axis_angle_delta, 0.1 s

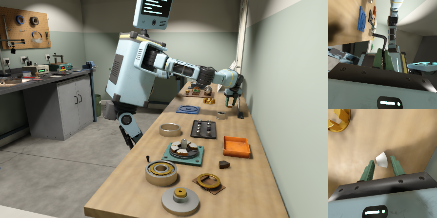R 611 -324 24, 6 26 -96, 98 -19 1, 46. L 418 118 183, -36 -93 0, 1 0 100, 6. Base. Camera -472 -1582 478, 38 87 -30, 92 -40 0

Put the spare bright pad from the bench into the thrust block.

right position: 0.0 0.1 -0.2; rotation: -0.04 -0.95 0.31 0.1
left position: 0.0 0.0 0.0; gripper: 0.0
base: 0.0 0.0 0.0
